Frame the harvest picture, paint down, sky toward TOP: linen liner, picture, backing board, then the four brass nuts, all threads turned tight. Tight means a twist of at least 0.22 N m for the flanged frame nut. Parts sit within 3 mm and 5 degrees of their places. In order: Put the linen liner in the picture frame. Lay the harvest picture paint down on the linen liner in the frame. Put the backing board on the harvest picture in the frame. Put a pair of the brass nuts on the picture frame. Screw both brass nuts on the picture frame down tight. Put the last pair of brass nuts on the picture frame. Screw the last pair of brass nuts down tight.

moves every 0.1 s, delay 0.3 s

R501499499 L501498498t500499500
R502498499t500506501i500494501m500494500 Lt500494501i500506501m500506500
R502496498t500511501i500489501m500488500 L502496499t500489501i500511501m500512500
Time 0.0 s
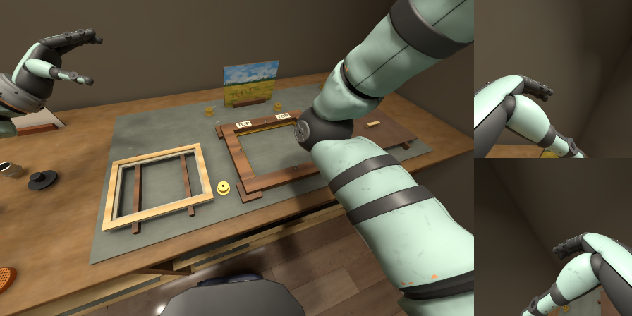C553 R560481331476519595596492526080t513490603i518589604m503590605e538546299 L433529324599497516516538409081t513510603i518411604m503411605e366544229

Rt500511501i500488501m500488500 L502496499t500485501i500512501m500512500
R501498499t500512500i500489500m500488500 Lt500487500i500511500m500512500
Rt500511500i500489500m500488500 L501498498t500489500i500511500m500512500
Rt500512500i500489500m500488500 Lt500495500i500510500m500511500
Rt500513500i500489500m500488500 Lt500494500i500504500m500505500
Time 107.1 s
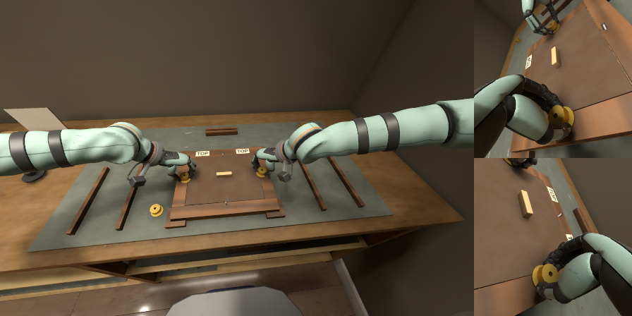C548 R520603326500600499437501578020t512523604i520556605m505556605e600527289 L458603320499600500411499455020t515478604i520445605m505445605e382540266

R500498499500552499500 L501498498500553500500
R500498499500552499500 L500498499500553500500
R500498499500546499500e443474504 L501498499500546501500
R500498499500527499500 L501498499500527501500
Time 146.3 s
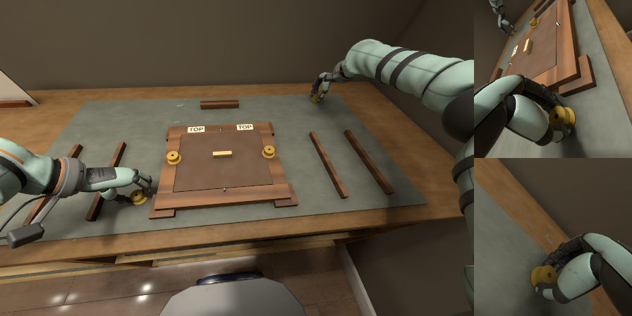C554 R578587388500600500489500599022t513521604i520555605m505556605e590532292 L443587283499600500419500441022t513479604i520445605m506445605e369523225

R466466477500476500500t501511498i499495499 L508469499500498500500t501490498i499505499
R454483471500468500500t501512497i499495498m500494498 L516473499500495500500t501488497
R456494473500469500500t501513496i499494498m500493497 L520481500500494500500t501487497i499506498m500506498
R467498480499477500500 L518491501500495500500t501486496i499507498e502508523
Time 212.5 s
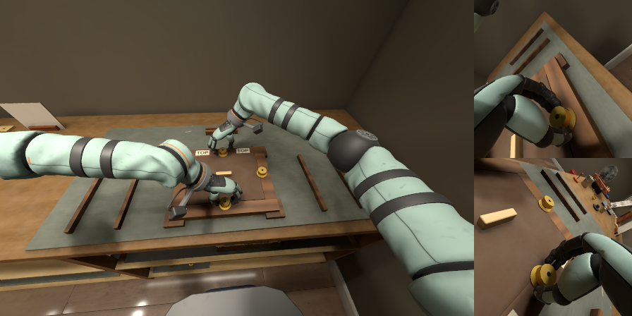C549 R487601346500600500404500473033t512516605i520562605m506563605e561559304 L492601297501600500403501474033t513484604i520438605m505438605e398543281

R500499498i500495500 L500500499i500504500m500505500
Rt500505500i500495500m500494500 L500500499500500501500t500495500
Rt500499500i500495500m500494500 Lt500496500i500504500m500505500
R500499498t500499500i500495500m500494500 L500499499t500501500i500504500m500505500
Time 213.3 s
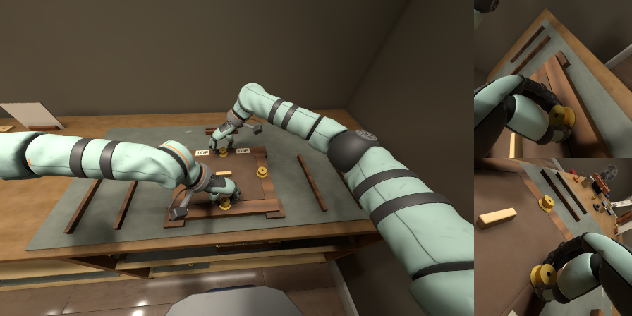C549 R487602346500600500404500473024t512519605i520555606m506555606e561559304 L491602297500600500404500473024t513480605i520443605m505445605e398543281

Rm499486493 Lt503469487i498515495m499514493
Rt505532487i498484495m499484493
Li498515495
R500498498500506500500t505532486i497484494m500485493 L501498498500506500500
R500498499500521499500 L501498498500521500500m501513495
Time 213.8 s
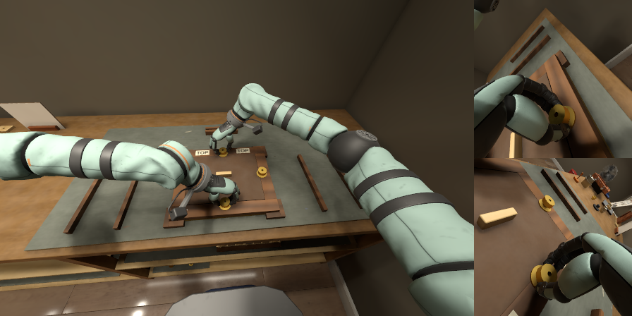C549 R487602346500600500404500473019t512522604i520555605m505554605e561559304 L491602297500600500404500473019t513477604i520444605m505446604e398543281

R501499498500534499500 L501498499500534500500
R501499498501539500500e525487498 L502498499500539500500
R501498498501539501500 L502498497500540500500
R500498498500538501500 L501498496500539500500t495471488i497516495m500510495
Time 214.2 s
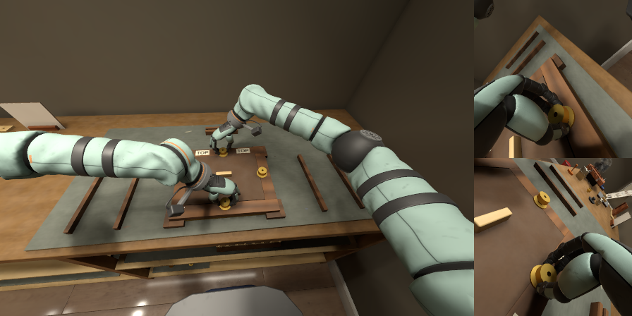C549 R487602346501600500400501494018t511522604i520555605m504552605e567557304 L491602297499600500400499494019t515476604i521444605m504447604e399544281

R500498499500531501500 L501498496500532499500
R500498499500517501500 L500498496500518499500t490471488
Li499517494m501506497
hold
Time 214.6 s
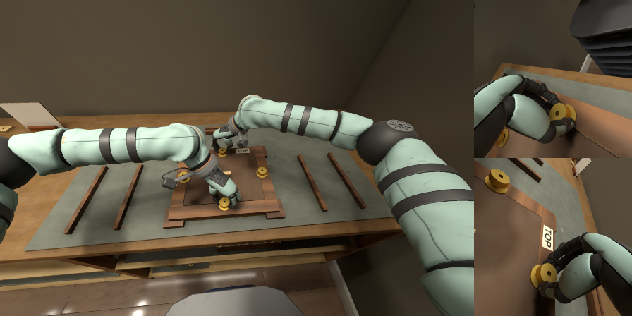C549 R487602346501600500410501544018t509523604i520555605m504552605e573551303 L492602297499600500410499543017t522476604i520443605m504450604e404549284

Rt511531487i497483494m500487494
Rt507519494i498490497m500492497 Lt497482494i500511497m500504498
R501498499500498499500t501503500i500498500m500498500 L500498495500499501500t499497500i500502500m500501500
R501498499500495499500t500499500i500501500m500501500 L500498495500496501500t500501500i499499500m500499500
R500498499500493500500t499499500i500501500m500501500 L499498496501493501500i499498500m500498500
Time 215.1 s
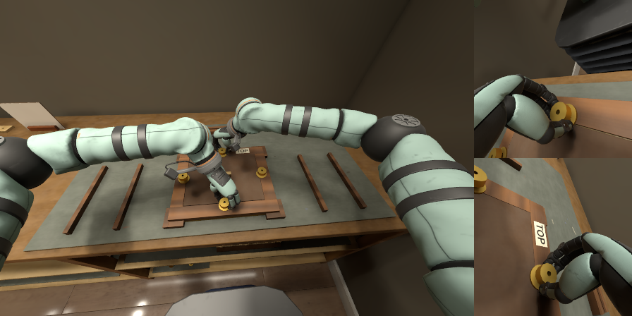C549 R487602346500600500417500556017t508523604i520555605m504552605e573549303 L492602297501600500417501556017t518476604i519443605m504451603e407550285

R500498498500490500500t499499499i499502499m500502499 L499499496501490500500t500500499i499497500m500497500
R500498498500485500500t500498499i500502499m500502499 L499499497500485500500t500501500i500497500m500497500
R500499498500476500500t501493500i500507500m500508500 L499499498500476500500t499506500i501493500m500489501
R500499499500462499500t503493500i500508500m501510500 L499499499500462501500t497506500i501495500m501487501
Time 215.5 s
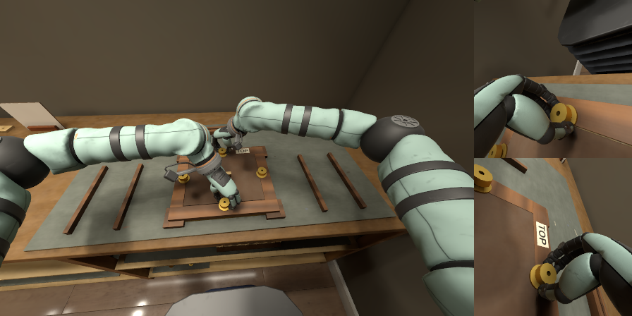C549 R487602346500600500413500549022t508521604i521557606m504554605e573550303 L492602297500600501413500549022t518479604i518441605m504450604e405550285

R500499499500460500500t504495500i500506500 L499498499500459500500t495506500i501498500m502488501
R500498498500476501500t503498500i500501500m501503500 L500498498500476499500t496502500i501501500m501495501
Lt498500500
Rt501500500 Lm500501500
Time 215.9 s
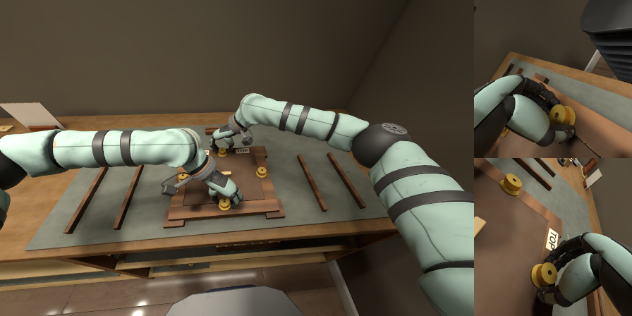C549 R487602346501600500400501507035t509515604i520564605m505563605e567556304 L492602297499600500400499507036t516485604i519435605m504438605e399544282

Lt500499500
Rt501501501 L500498499
R500498499500499500500i500498500m500499500 L500498499500499500500t500498500i500502500m500502500
R499499499500484500500t501504500i500495500m500495500 L499499499500484500500t500495500i500505500m500505500
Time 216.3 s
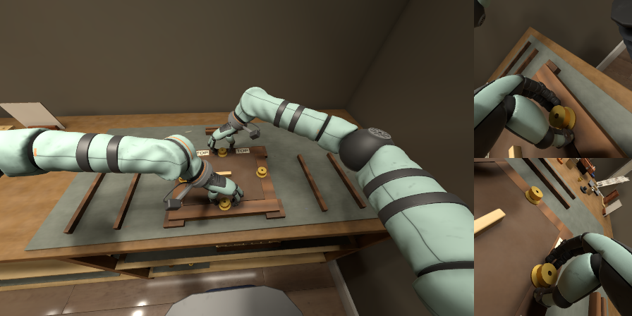C549 R487602346500600500400500494037t512514604i520564605m505564605e566557304 L492602297500600500400500494037t513486604i520436605m505436605e399543281

R499499498501467500500t501505500 L498500498501467500500i500505500
R499498497501472500500t500505500i500495500m500495500 L499498498501472500500t499495500i500505500m500505500
R499498497500488500500t500504500i500495500m500495500 L501497499500488499500t499496500i500505500m500505500
Rt500504500i500495500m500495500 Lt500496500i500505500m500505500
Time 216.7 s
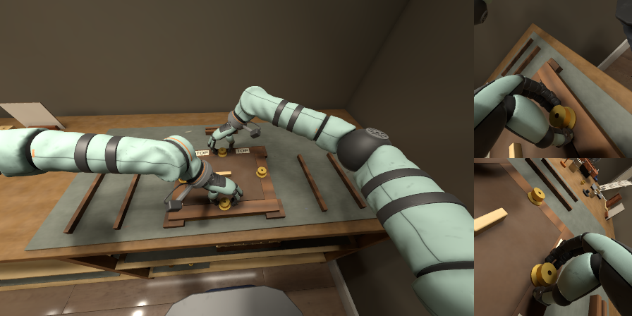C549 R487602346500600500401500484034t512516605i520562605m505563605e563558304 L491602297500600500401500484034t513484604i520438605m505438605e399542281

Rt500499500i500495500m500495500 Lt500499500i500501500m500505500
Ri500499500m500495500 Lt500501500m500505500
Rt500505499i499498499m500499499 Lt500497499i500503499m500501499
Rt502518495i498493497m500494497 Lt502484496i499510497m500506497
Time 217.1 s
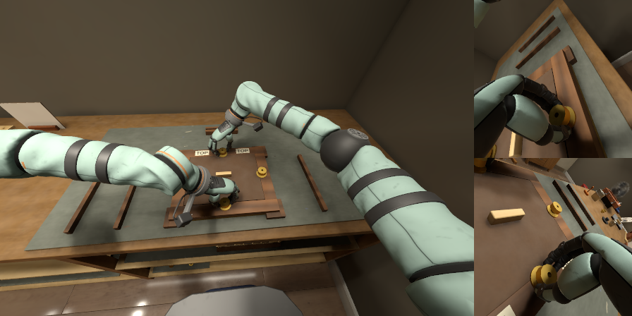C549 R486602346500600500409500460024t513520605i520556605m505556605e556558304 L491602297500600500408500460024t512480605i520443606m505444605e399541281

Rt503529490i498487495m499489494 Lt503475492i498514496m500510495
R501498499t503528490i498486496m499488495
R500498499500501500500i498486496m499488495
R500498499500513500500t503527490i497485495m500487495 L500499498500511501500
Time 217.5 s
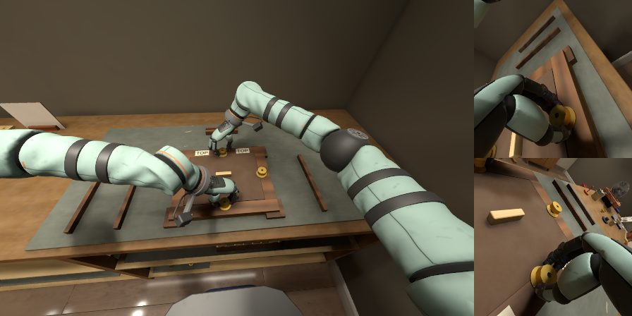C549 R486602346500600500408500460022t513520604i520555605m505554605e556558304 L491602297500600500408500460022t512480604i520444605m505446605e399541281

R500498499500527500500t503530488i497484494m500487494e526497499 L500499498500524501500t504476492i498513496
R501498499501535500500 L501499498500530500500t503474490i498516495m499511495e502505502
R501498500501537500500t507530487 L501499497500532500500t502471489i498518494m500512495
R501498499500537501500t509529488m500486494 L501499496500533500500t500470487i498519493m500511495
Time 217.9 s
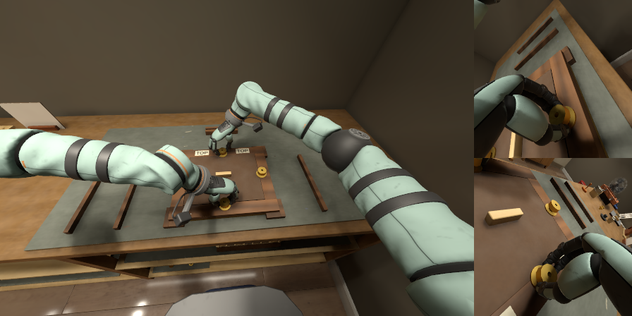C549 R486602346501600500404501472019t511522604i520554605m505554605e562557304 L491602297499600500404500471020t513478604i520444606m505447604e399539281

R501498498500535501500 L501498496500531500500
R500497498500523500500 L501498494499521500500t495471487m500508496
R500497498500510500500t514528489i497484494 L500499495500509500500
L500498496500503500500t492471487
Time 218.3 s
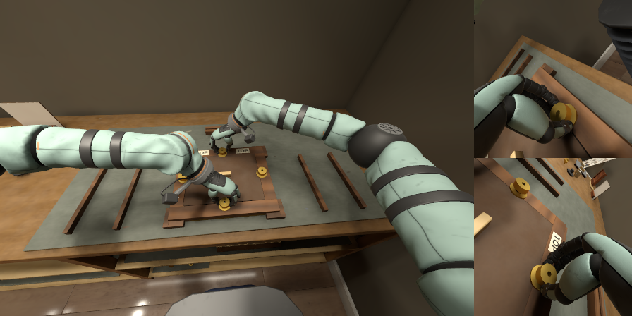C549 R486602345500600500403500526017t506524603i520554605m506553604e572551303 L491602297500600501401500517018t520477604i519443606m505450604e401544282

hold
Rt516528488m498487494
Rt514524491i498486495m498489495 Lt492474490i498516494m500507497
R500498496500498500500t506511497i499494498m499495498 L500498496500499500500t496489497i499507498m500503499
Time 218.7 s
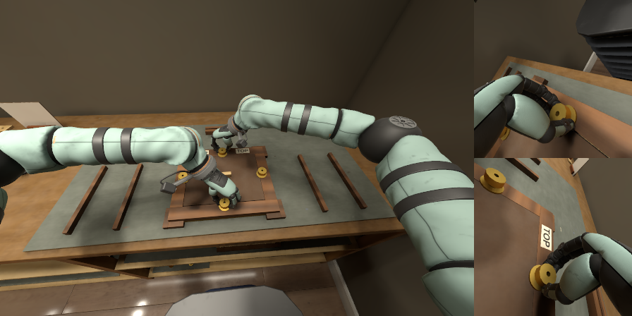C549 R486602346500600500408500540016t505524603i520554605m507553604e572550303 L492602297500600500404500529017t520477604i520444606m504450604e402545283

R500498496500496500500t499500500i499500500m501501500 L500498496500497500500t500501500i500499500m500499500
R500498496500494500500t499499500i499501500m501503501 L500499496500495500500t500501500i500499500
R500498496500492500500t500498500i500501500m501502500 L500499496500493500500t500501500i500498500m500498500
R500498497500487499500t500498500i500501500m501502500 L499499498500488500500t500501500i500498500m500498500
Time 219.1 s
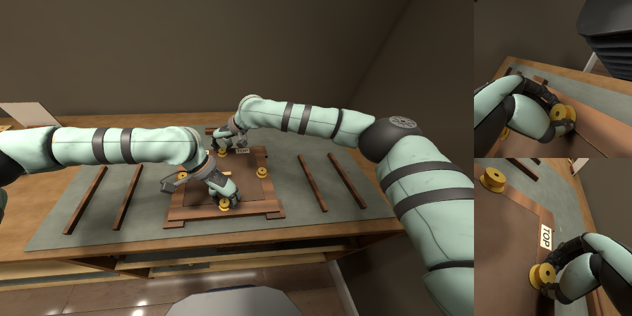C549 R486602346500600500407500538016t506524603i521555605m505552604e572550302 L492601296500600500404500527018t520478604i519443606m504450604e402545282

R500498498500482499500t501495500i500503500m501504500 L499499498500483500500t500503500i500495500m500495500
R500499498500477500500t504491501i500508500m500509500 L499499498500482500500t496507500i500494500m501489500
R500499498500475500500t506493501m499509500 L500499499500485500500t494505500m501488501
R500499499500482501500t506496501i500504500m499506500 L500499499500491500500t494503500m502492501
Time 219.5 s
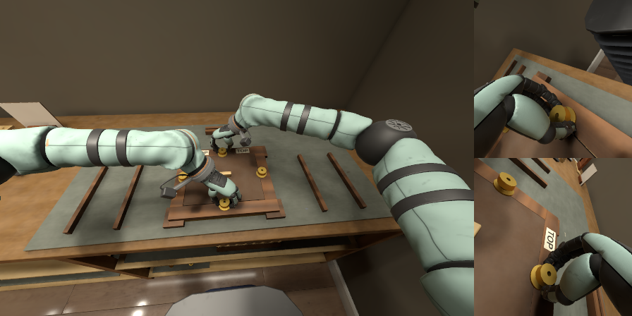C549 R486601346501600500403501523023t505521603i520557606m507556605e570553303 L491602297500600500401500513024t520480604i519441606m503446604e400543282

R500499499m499501500 L500499499500496500500m501498501
Rt503500500 Lt498500500m501501500
Li500501500
Lt499500500
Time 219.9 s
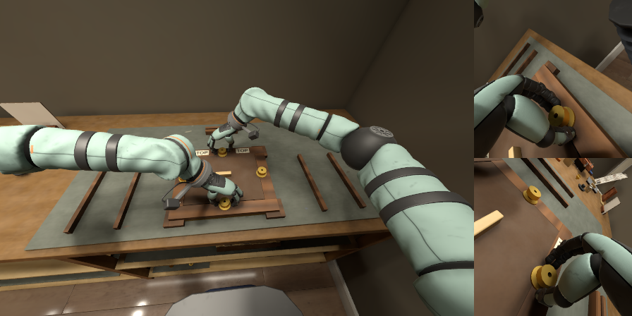C549 R486602346500600500400500494038t510514604i520564606m506565605e566557304 L491602297500600500400500494037t515485605i519436606m505435605e399540281

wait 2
R501498499 L500499500
R501498499501500499500
hold
R500498499500500500500
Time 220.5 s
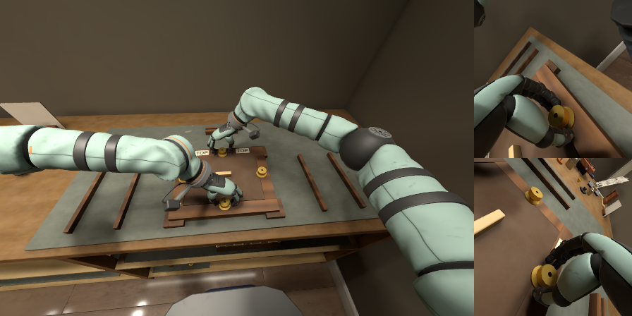C549 R486602346500600500400500494037t512515604i520564606m506564605e566557304 L491602297500600500400500494036t513485605i519437606m505436605e399541281

hold
R501499498500496500500t500504500i500495500m500496500 L500498498t500495500i501506500m500504500
R501499498500485500500t500505500i500494500m500495500 L501497497m500505500
R500498499500480500500i500494500 Lt500495500i500507499m500505500
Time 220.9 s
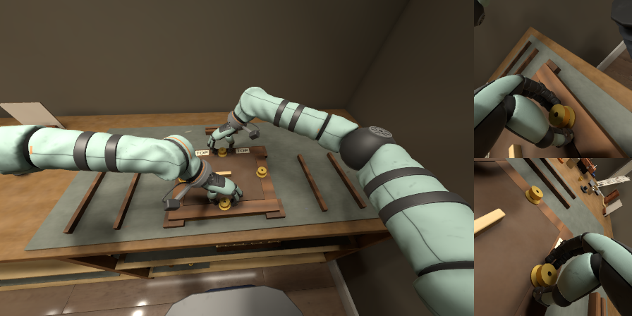C549 R486601346501600500400501494037t512515604i520564606m506564605e566556304 L491602297500600500400500494036t513485605i519437606m505436605e399541281

R499498498500487500500t500504500i500494500m500495500 Lt500496500i500507499m500505500
R500498498t500504500i500494500m500495500 Lt499496500i500506500m500505500
R501498499500500500500i500494500 Lt499496500i499500500m500505500
R501499499t500499500i500499499m500495500 Lt499500500i499500500m500505500
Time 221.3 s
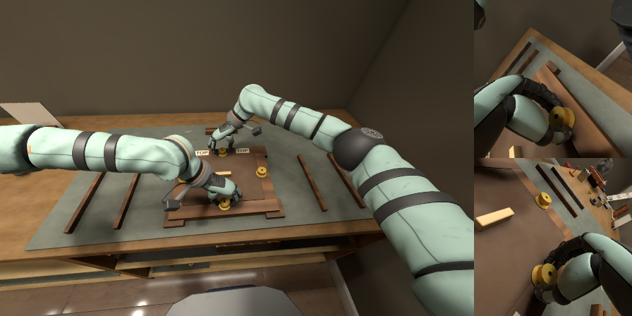C549 R486601346500600500403500474027t513519604i520558606m506559605e561558304 L491601297500600500400500494026t513481605i520443605m505441605e399540281

Rt500504499i499495498m500498499 Lt501490497i499506498m500504498
Rt502517495i498490496m499493497 Lt502480493i499512496m499508496
Rt503528490i497485495m499489495 Lt502476492i498514496m499510495
Ri498485495m499489495 Li498513496
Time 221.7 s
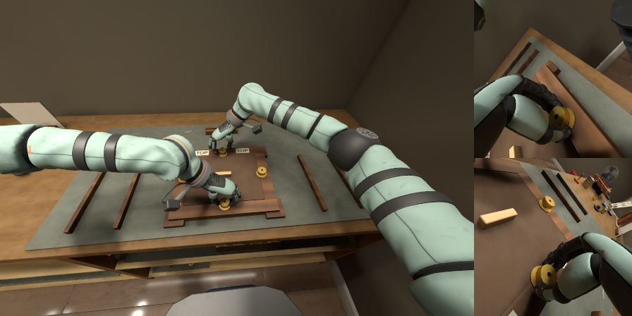C549 R486601346500600500404500473023t512519605i521556606m506555605e561558304 L491601297500600500400500494024t513480605i520443606m505445606e399540281

Rt503524492m500490496 Lt502478493
R501498499500506500500t503521493i498487496m500491496 L500498499
R501498499500520500500e516495499
R501498499500532500500t503523492i497487496 Lt503477492i498514496m500510496
R501498499501537500500t505525490i497485495m499488495
R501498499500537500500t508528489i497484494m499486494 Lt502478492i498513496
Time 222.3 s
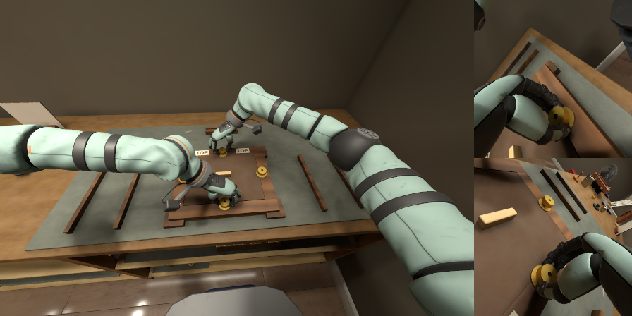C549 R487602346501600500402501480020t512522604i521554605m505555605e564557304 L491601296500600500400500494020t513477604i520445605m505445605e399540281

R500498499500536501500t511529488i496483494m499486494
R500498499501530501500
R500497498501516501500t515528489
Rt517528488
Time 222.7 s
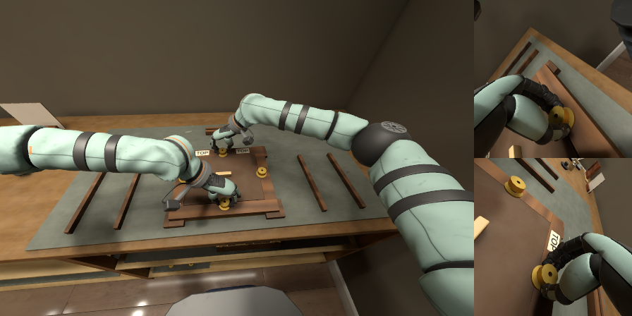C549 R487602346501600500406501533017t505524603i522553605m505554604e572550303 L491602297500600500400500494020t513477604i521445606m505445605e399540281

Lt503476491i497514495m500511495
Rt519529488i497483493 Lt503478493i497513496m500510496
hold
hold
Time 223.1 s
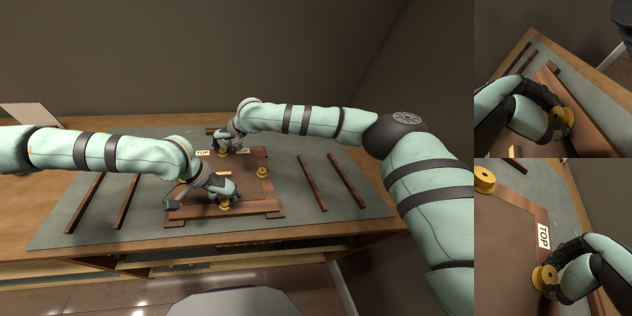C549 R487602346500600500414500551016t503524603i521553605m505554604e573547303 L491602297500600500400500494020t512477604i521445606m505445605e399540281

Rt520529487i495483493 L500498498
R499497497
R500497497500501499500
Rt520530486i496481492m500487494
R500497497500501500500
Rt517526489i496483493m500489495 Lt502481494i499512496m500508497
